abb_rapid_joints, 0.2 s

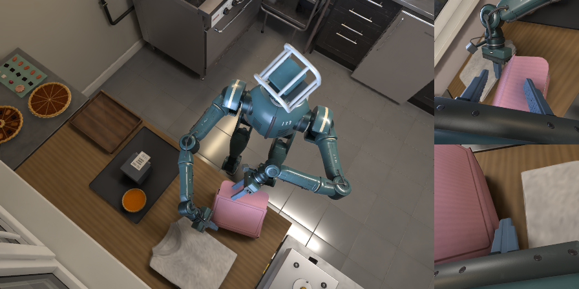R joints 78 24 -77 48 -62 68 -69, 639 -93 77, 9 70 -71, 99 -12 1, 0. L joints 96 26 -80 112 -118 63 1, 485 -62 251, 57 -54 -62, -79 -15 -60, 63. Torso joints 368. Base. Camera 796 -81 1492, -37 -10 -92, -33 94 4
T_ROB_R: MoveAbsJ [78.1,23.8,-77.3,47.6,-62.4,68.1,-69.2], vmax, fine, tool0;
T_ROB_R: g_MoveTo 0.0;
T_ROB_L: MoveAbsJ [95.5,25.7,-79.6,112.3,-118.3,63.2,0.9], vmax, fine, tool0;
T_ROB_L: g_MoveTo 62.9;
Set_torso [367.9];
Set_base [0.0,0.0,0.0];

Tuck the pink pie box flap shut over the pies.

T_ROB_R: MoveAbsJ [78.1,23.9,-77.2,47.6,-62.5,67.8,-69.2], vmax, fine, tool0;
T_ROB_L: MoveAbsJ [92.2,25.8,-81.5,115.6,-125.0,64.1,7.7], vmax, fine, tool0;
T_ROB_L: g_MoveTo 63.0;
Set_base [0.0,-0.2,0.0];
